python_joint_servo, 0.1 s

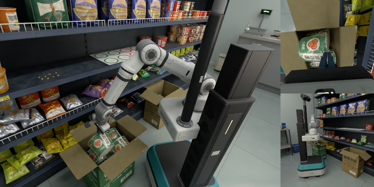R joints -91 57 94 -39 26 4, 105 600 603, 27 14 -95, 81 50 30, 3. Torso joints 367. Base. Camera -624 585 1330, 81 -25 -52, -25 -96 8
arm.servo_j([-1.596, 0.998, 1.640, -0.673, 0.447, 0.076])
arm.gripper.move(0.003)
torso.move(0.367)
base.move(0.000, 0.000, 0.000)

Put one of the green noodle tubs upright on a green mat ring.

arm.servo_j([-1.657, 0.919, 1.745, -1.075, 0.515, 0.500])
arm.gripper.move(0.000)
